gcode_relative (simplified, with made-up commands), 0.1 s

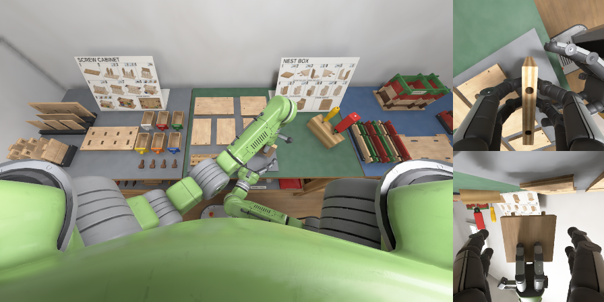R 374 -153 131, 87 -49 0, 49 87 0, 126, tips 18 -74 147, 18 73 147, -18 74 147, -18 -73 147. L 410 -173 159, 1 -1 -100, -87 49 -1, 8, tips 19 12 145, 18 -11 146, -18 -11 146, -18 13 146. Base. Head 0 65. Camera 93 -2 787, 42 0 -91, 0 -100 0

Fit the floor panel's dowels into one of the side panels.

T1 G91 G1 X-1.9 Y1.4 Z0.3
T2 G91 G1 X0.0 Y0.0 Z0.0 A0.0 B0.0 C0.0 S0.0
